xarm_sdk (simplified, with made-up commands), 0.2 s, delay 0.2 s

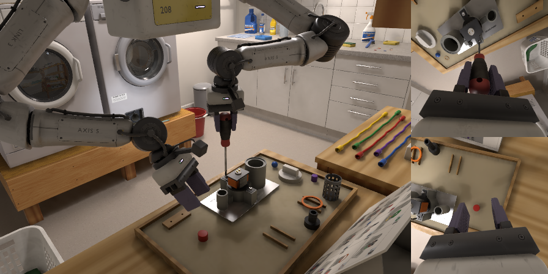R 348 -225 163, 55 25 -80, 42 -91 0, 46. L 246 -14 238, -1 1 -100, -64 -76 0, 33. Base. Camera 761 -579 570, -65 62 -43, 70 71 -4
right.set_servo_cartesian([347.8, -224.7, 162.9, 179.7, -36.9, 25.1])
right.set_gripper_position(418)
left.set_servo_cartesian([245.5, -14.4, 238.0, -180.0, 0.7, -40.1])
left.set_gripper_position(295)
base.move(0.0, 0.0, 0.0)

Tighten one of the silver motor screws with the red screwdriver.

right.set_servo_cartesian([347.6, -224.9, 163.2, 179.7, -36.9, 25.1])
left.set_servo_cartesian([245.8, -14.4, 236.0, -180.2, -0.1, -79.5])
left.set_gripper_position(0)
base.move(0.0, 0.1, 0.0)
